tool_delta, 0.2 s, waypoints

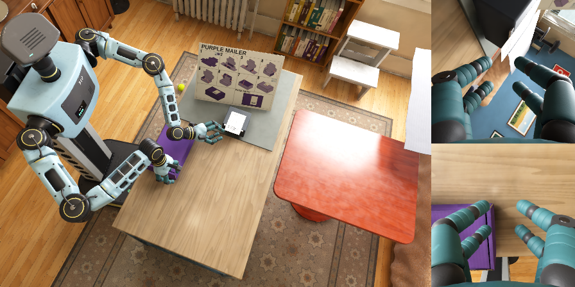R -134 1156 392, 24 97 -10, -37 0 -93, 31, tips 18 -24 131, 19 24 131, -19 24 131, -19 -24 131. L 77 1199 624, 90 35 24, 19 -83 52, 26, tips 19 21 131, 19 -21 131, -19 -21 131, -19 21 131. Base. Camera 2094, 4 90 43, 100 -5 0

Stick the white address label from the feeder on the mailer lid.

R480506494500498500501t500499500i500500500m500500500r500500501 L498501543501500500496t500496499i500506499m500506499r500494498 B500500500
